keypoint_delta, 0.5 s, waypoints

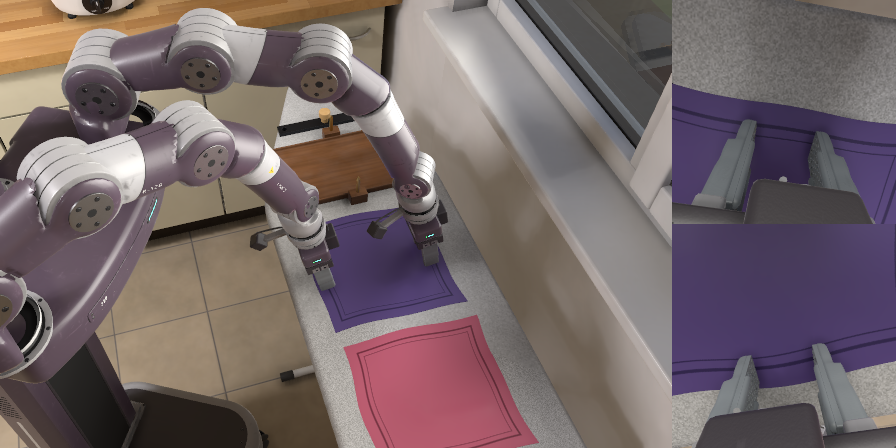R -21 1080 765, 19 98 6, 28 0 -96, 46. L 176 1081 820, 19 98 6, 27 0 -96, 45. Base. Camera 1975, 0 78 63, 100 0 0

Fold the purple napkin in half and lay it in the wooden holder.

R500505500503499489496499509 L499504500497500513505501486 B500501500
